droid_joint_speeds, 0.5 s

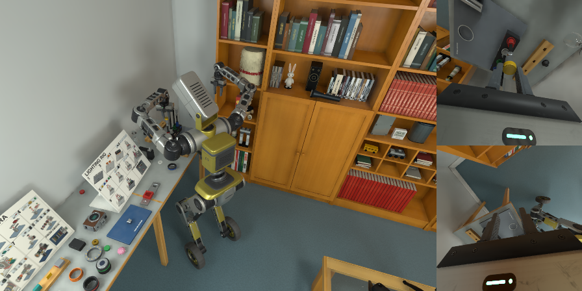R joints 125 62 -108 77 -78 107 89, 451 -430 312, 0 0 -100, -96 -26 0, 42. L joints 108 10 -102 72 -73 78 16, 521 -13 225, 13 -12 -98, 70 72 0, 27. Torso joints 324. Base. Camera -900 742 1227, 59 -52 -62, -64 -77 3

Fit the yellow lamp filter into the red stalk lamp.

[0.00, 0.00, 0.00, 0.00, 0.00, 0.00, 0.00, 0.62, -0.02, 0.00, -0.01, 0.01, -0.02, -0.02, 0.01, 1.00, 0.000, 0.000, 0.000, 0.000]
